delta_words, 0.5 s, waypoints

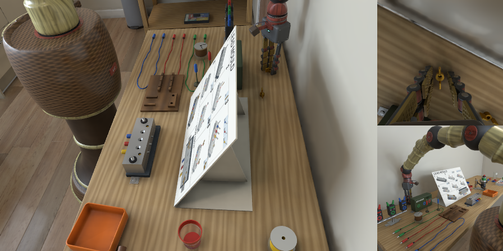R 233 651 910, -1 100 0, 40 0 -92, 28. Camera 672, -7 71 70, 99 10 0

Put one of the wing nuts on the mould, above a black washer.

R left 1 close 21
